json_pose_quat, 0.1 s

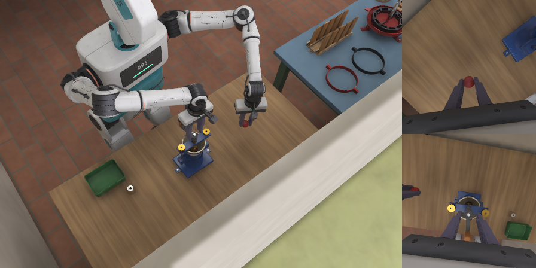R 442 2 263, 0 -1 -100, -13 -99 1, 44. L 509 267 117, -1 0 -100, -60 -80 1, 30. Base. Camera 942 -532 1546, -32 37 -87, 70 71 4
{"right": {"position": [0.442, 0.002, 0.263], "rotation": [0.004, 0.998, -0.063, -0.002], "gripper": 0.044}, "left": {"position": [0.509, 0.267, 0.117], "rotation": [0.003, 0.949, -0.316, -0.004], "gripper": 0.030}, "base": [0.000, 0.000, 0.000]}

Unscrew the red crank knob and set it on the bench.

{"right": {"position": [0.442, 0.002, 0.240], "rotation": [0.002, 0.998, -0.063, 0.000]}, "left": {"position": [0.518, 0.301, 0.081], "rotation": [0.001, 0.903, -0.429, 0.000], "gripper": 0.000}}
